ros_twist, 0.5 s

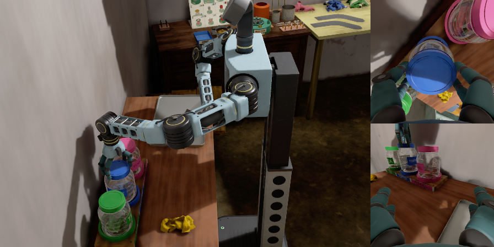R 374 -65 94, 80 57 -18, 58 -82 0, 112, tips 19 -81 121, 19 81 121, -19 80 122, -19 -82 121. L 567 255 192, -1 0 -100, -71 -71 1, 82, tips 19 48 131, 19 -50 132, -19 -52 131, -19 48 132. Base. Camera 204 1458 1272, 6 -81 -59, -100 -3 -6

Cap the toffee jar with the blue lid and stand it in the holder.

right_twist: {linear: {x: -0.001, y: 0.000, z: 0.000}, angular: {x: 0.00, y: 0.00, z: 0.00}}
right_gripper: {position: 0.112}
right_thumb: {thumb_x: 0.000, thumb_y: 0.000, thumb_z: 0.000}
right_index: {index_x: 0.000, index_y: 0.000, index_z: 0.000}
right_middle: {middle_x: 0.000, middle_y: 0.000, middle_z: 0.000}
right_ring: {ring_x: 0.000, ring_y: 0.000, ring_z: 0.000}
left_twist: {linear: {x: -0.001, y: -0.001, z: -0.021}, angular: {x: 0.00, y: 0.01, z: 0.00}}
left_gripper: {position: 0.067}
left_thumb: {thumb_x: 0.000, thumb_y: 0.000, thumb_z: 0.000}
left_index: {index_x: 0.000, index_y: 0.000, index_z: 0.000}
left_middle: {middle_x: 0.000, middle_y: 0.000, middle_z: 0.000}
left_ring: {ring_x: 0.000, ring_y: 0.000, ring_z: 0.000}
cmd_vel: {linear: {x: 0.000, y: 0.000}, angular: {z: 0.000}}
